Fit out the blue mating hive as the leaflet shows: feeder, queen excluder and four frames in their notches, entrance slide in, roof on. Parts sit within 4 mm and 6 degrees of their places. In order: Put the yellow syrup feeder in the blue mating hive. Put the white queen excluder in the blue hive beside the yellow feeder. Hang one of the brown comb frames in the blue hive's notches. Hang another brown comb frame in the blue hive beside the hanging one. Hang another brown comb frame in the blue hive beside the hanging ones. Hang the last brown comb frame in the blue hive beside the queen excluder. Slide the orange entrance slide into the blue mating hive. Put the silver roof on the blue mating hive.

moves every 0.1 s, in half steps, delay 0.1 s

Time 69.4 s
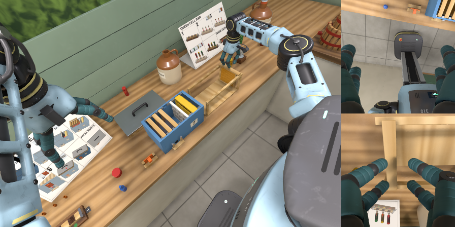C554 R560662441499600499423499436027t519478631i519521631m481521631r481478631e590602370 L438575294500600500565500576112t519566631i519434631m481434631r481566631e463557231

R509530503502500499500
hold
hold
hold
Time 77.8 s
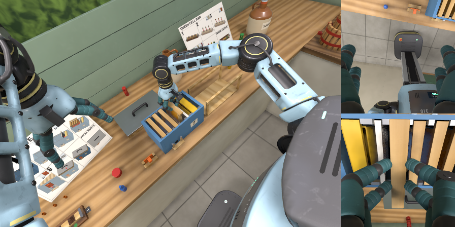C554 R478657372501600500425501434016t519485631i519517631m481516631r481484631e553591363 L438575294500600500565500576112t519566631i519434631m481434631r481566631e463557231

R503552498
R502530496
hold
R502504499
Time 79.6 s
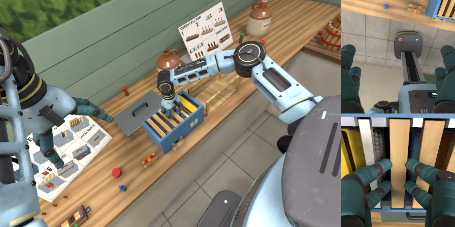C554 R478672371500600500425500434016t519485630i519517631m481516631r481484631e552598364 L438575294500600500565500576112t519566631i519434631m481434631r481566631e463557231

hold
hold
R502498499500498500500t500507498i500489496m500490497r500509497 L504514499501500502500t500488500i500512500m500512500r500488500
Rt499500500i500501500m500501500r500501500 L505532504504502502500
R503498501t500498500i500502500m500502500r500498500 L509562511507504507500t500489500i500511500m500511500r500489500
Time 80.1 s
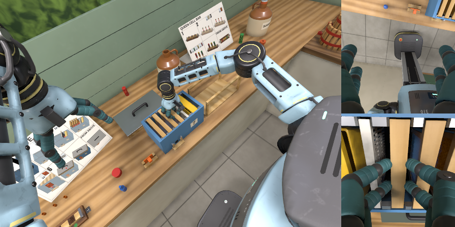C554 R478672372500600500425500434017t519485631i519518631m481517631r481483631e552598364 L438576294500600500565500576105t519560632i519439632m481439632r481561632e463557231

R504496499t500496500i500504500m500504500r500496500 L511590517511504510500t500489499i500510499m500510499r500490499
R504490499 L515616523513506513500t500489500i500511500m500511500r500489500
R503480498 L517632527516506513500t500489500i500511500m500511500r500489500e470516450
R503452501i500500499r500498500 L520640527517508515500t500488500i500512500m500512500r500488500e474518460
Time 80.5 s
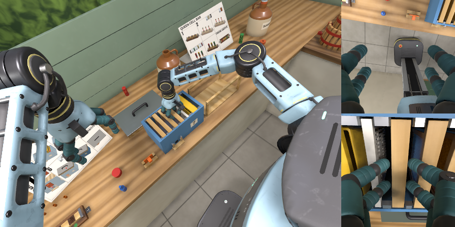C554 R478671372500600500425500433025t519481631i519521631m481520631r481480631e552598364 L439590297494600505567500574078t519546631i519452631m481452631r481548631e459558224

R506424501t500499500i500499500m500501500 L520644527517508515500t500488500i500511500m500511500r500489500e475518469
R512394511500502500500t500498500i500499500 L520646527517508515500t500488500i500511500m500511500r500489500e475522480
R521376522i500500501 L521646529519508514500t500488500i500512500m500512500r500488500e477522494
R529372534500504500500 L520646530519508514500t500488500i500512500m500512500r500488500
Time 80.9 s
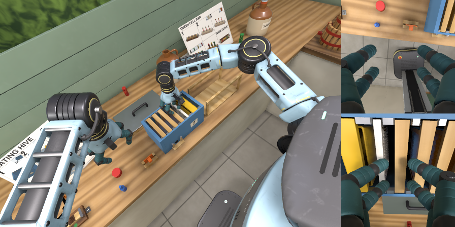C554 R479660373500600500425500434026t519479631i519521631m481521631r481478632e554594364 L441612302486598514570500572052t519532631i519464631m481464631r481536631e455561218

R534378538500504500500 L520648530519508514500t500495500i500512500m500512500r500488500e474530515
R531402533 L520648530517508515500t500495500i500505500m500505500r500495500e469538525
R525428527 L520648530517508515500i500506500m500506500r500494500e464548533
R514456515500502500500 L520648530518508517500t500494499i500506498m500506498r500494498e462556541
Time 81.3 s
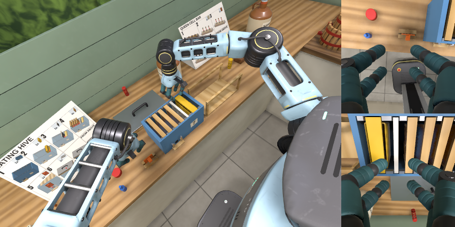C554 R483642378499600500424500435027t519478631i519521631m481521631r481478632e559587364 L444635308479595523572500569032t519524631i519475631m481475631r481525631e452565220

L520648530520508516500t500499500i500503500m500503500r500497500e460568548
L520648530520508516500e459580551
L519646529519508514500e461592554
R503498498 L518638524516508513500e463602550
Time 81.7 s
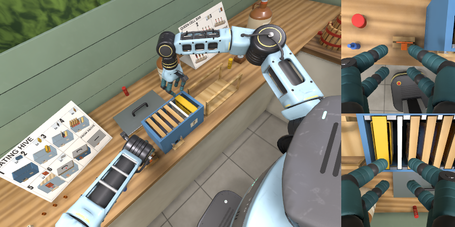C554 R484638380499600500423500436027t519478631i519521631m481521631r481478632e560586364 L446658313472591532575500566027t519521631i519478631m481478631r481522631e446574227

L515628519515508512500e470600546
L511616514
L507602507e483586533
L505584504e485582521
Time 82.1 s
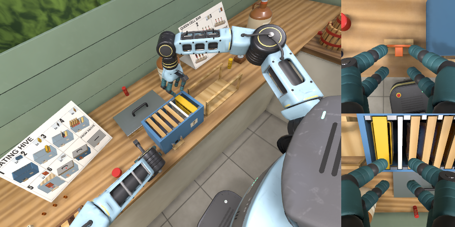C554 R485638380500600500423500436027t519478631i519521631m481521631r481478632e560586364 L448678316468587539577500563027t519522631i519478631m481478631r481522631e441588234

L503566501
L501542497
L499522498501500502500
hold
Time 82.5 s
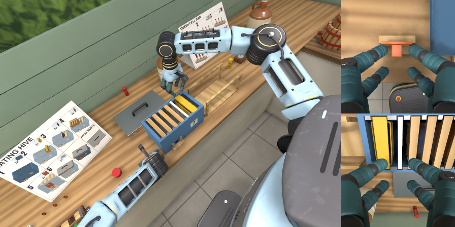C554 R485638380500600500423500436027t519478631i519521631m481521631r481478632e560585364 L448688317468586539578500563027t519522631i519478631m481478631r481522631e439598236

hold
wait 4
L502498496
hold
hold
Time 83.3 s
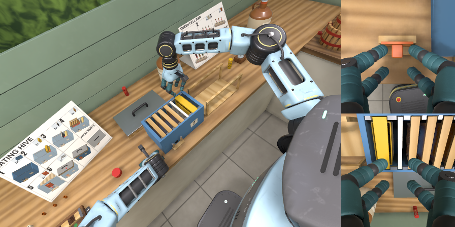C554 R485638380500600500423500436027t519478631i519521631m481521631r481478632e560585364 L448688317468586539578500563027t519522631i519478631m481478631r481522631e439599237

hold
hold
L501508497
L499520496
L499532496501498502500
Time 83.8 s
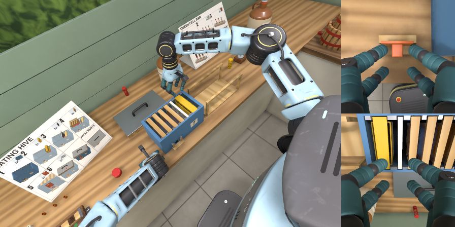C554 R485638380500600500423500436027t519478631i519521631m481521631r481478632e560585364 L448689317468586540577500563027t519522631i519478631m481478631r481522631e439599237

L499538496
L499538496
L499534496502498499500
L499524496
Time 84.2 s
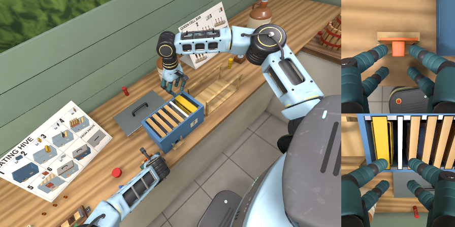C554 R485638380500600500423500436027t519478631i519521631m481521631r481478632e560585364 L448694316467586539577500564027t519522631i519478631m481478631r481522631e439603238

hold
hold
hold
hold
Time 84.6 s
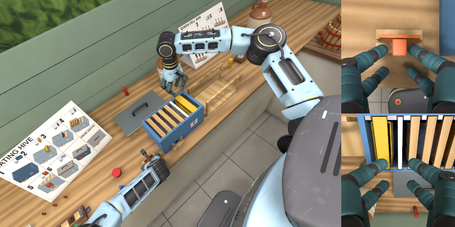C554 R485638380500600500423500436027t519478631i519521631m481521631r481478632e560585364 L448697316467586540577500564027t519522631i519478631m481478631r481522631e439605238

Lt500495500i500506500m500506500r500494500
hold
Lt500495500i500506500m500506500r500494500
Lt500495500i500506500m500506500r500494500
Lt500495500i500506500m500506500r500494500
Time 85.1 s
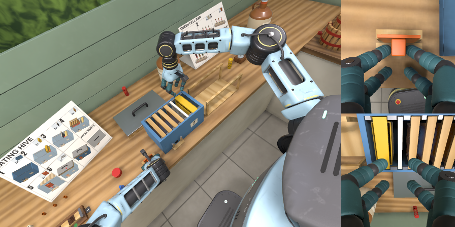C554 R485638380500600500423500436027t519478631i519521631m481521631r481478632e560585364 L448697316467586540577500564017t519517631i519484631m481484631r481516631e439605238

Lt500499500i500501500m500506500r500494500
Lm500506499r500494499
Lm500506500r500494500
Li500501499m500505500r500495500
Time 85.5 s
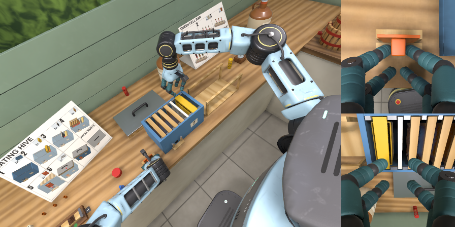C554 R485638380500600500423500436027t519478631i519521631m481521631r481478632e560585364 L448697316467586540577500564016t519516632i519484632m481490631r481510631e439605238

Lm500505500r500495500
Lt500494498i500509497m500505497r500495497
Lt500490496i500515494m500510494r500490494
L502496499t500488495i500519492m500514491r500486491
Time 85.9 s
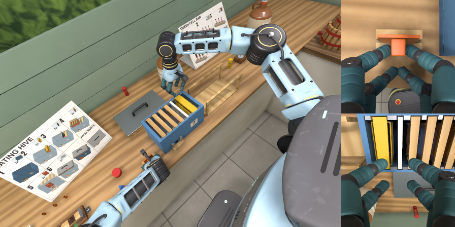C554 R485638380500600500423500436027t519478631i519521631m481521631r481478632e560585364 L448697316467586540577500564014t519515631i519485631m481494631r481506631e439605238

L502484499
L503468498m500513493r500487493
L508440497
L517416496e504446488
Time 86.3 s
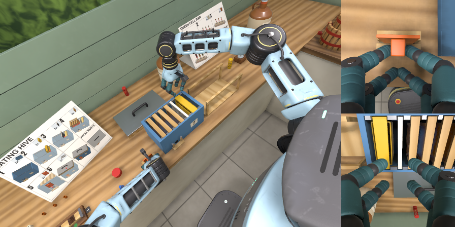C554 R485638380500600500423500436027t519478631i519521631m481521631r481478632e560585364 L448694316467586540577500564013t519514631i519485631m481495630r481506630e439604238

L549412499496500498500
L584422505492500495500
L611444521491500494500
L623462542
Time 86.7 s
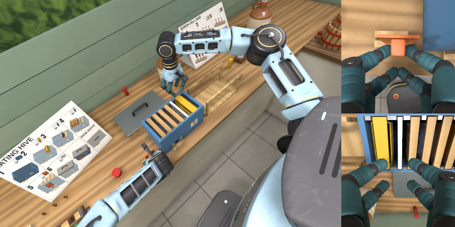C554 R485638380500600500423500436027t519478631i519521631m481521631r481478632e560586364 L456682316468587538577500564013t519514631i519485631m481495630r481506630e440596237

L621480565495500496500
L612490577e562510603
L595498577
L575502568
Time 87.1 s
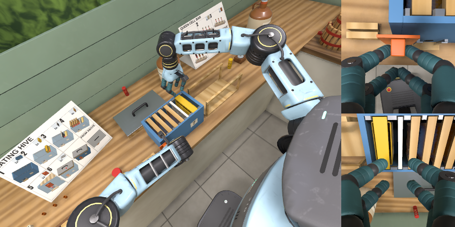C554 R485638380500600500423500436027t519478631i519521631m481521631r481478632e560586364 L473679326470588535576500565013t519514631i519485631m481495630r481506630e447595250

L554506553
L536508541
L525510531
L519512526
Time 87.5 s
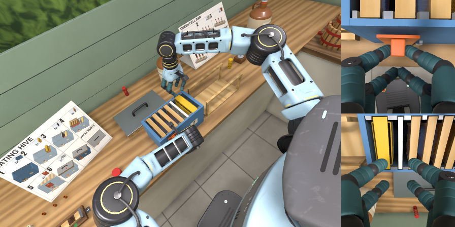C554 R485638380500600500423500436027t519478631i519521631m481521631r481478632e560586364 L482680335470589535576500565013t519514631i519485631m481495630r481506630e455598261

hold
hold
hold
hold
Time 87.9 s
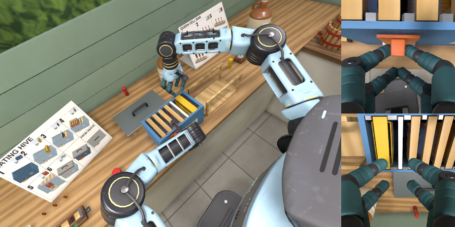C554 R485638380500600500423500436027t519478631i519521631m481521631r481478632e560586364 L484681338470589535576500564013t519514631i519485631m481495630r481506630e458600264

L501500497
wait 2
L502500499
L500502500498498501500
L500506500498498504500
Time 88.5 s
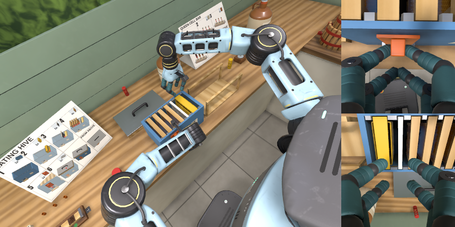C554 R485638380500600500423500436027t519478631i519521631m481521631r481478632e560586364 L484681338470588536576500564013t519514631i519485631m481495630r481506630e458600264

L502508499
L502512499
L502516499
L501524497
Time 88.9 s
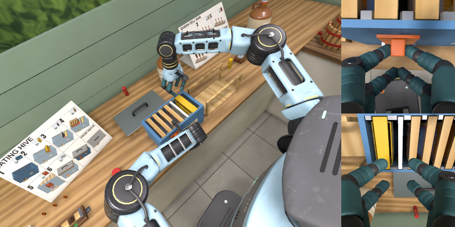C554 R485638380500600500423500436027t519478631i519521631m481521631r481478632e560586364 L484683339468588534576502565013t519514631i519485631m481495630r481506630e459601265

L501530497
L501536497
L501542497
L501542497
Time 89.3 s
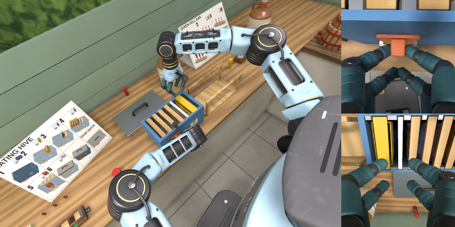C554 R485638380500600500423500436027t519478631i519521631m481521631r481478632e560586364 L484688339468588534576502565013t519514631i519485631m481495630r481506630e460604266

L501540497
L501528497
hold
hold
